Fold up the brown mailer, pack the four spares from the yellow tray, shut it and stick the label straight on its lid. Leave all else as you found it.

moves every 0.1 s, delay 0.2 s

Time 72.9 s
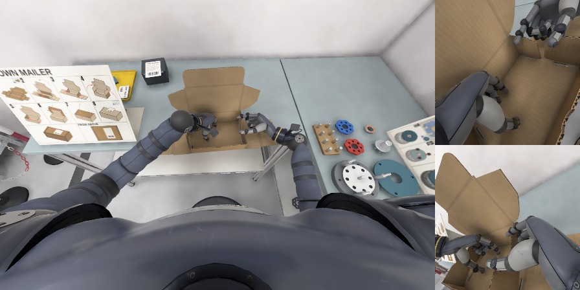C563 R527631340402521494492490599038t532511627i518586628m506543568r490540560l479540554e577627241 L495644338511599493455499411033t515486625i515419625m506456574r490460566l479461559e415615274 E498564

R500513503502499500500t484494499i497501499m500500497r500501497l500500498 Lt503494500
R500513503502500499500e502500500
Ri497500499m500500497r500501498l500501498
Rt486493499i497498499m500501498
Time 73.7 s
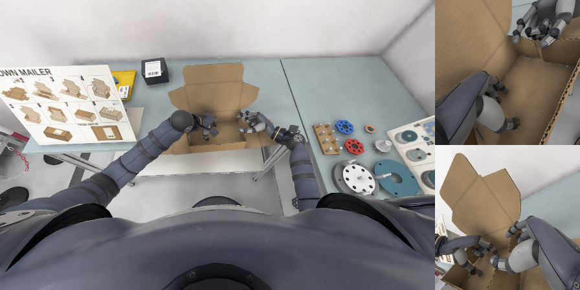C563 R526632341402521495492486599027t527521625i519581626m506544563r490542556l478541551e577627242 L495644338512599493455499411034t515487625i515419625m506456574r490460566l479461559e415615274 E498564

Rt489487500i497505500m500499503r500499503l501499503
Rm500499504r500499504l501499504 L499515501
Rt489486500i496504499m500499504r500499504 L499510501
Rm500500504r500499503l500499503 L499500501t503494500i500499500
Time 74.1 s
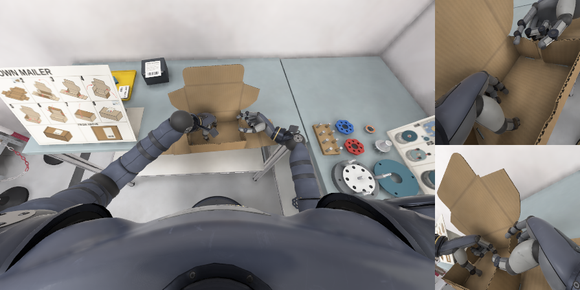C563 R526631341402521495492486599026t526522624i519582626m506544567r490541560l479540554e577627242 L495644338512599494455500411034t515487625i515420626m506456574r490460566l479461559e415615273 E498564

Rt489486500i496503499m500500503r500500503 L498485501
Ri496503500m500500503l500499502 L499467501t500501500i500500499
L499455498t498504500
Rm500500502r500500501l500500501 L495453495t498509500i500496500
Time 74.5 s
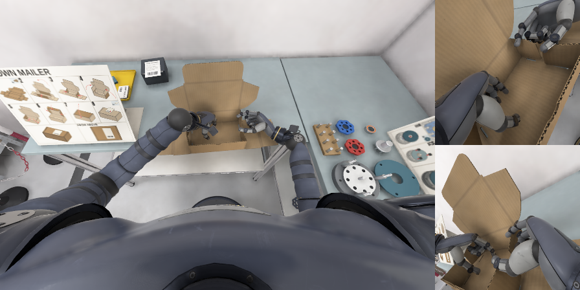C563 R526631341402521495492486599030t526520624i519585626m506544571r490541563l479539557e577627241 L494634337512599494455500411030t517483625i515419625m506456574r490460566l479461559e414614275 E498564

L483460489t498516500i500487500
Rr500499501l500500501 L470470484t499522500i500480500
L457483483t499522498i500480498
Ri496501499 L449494485t500514498
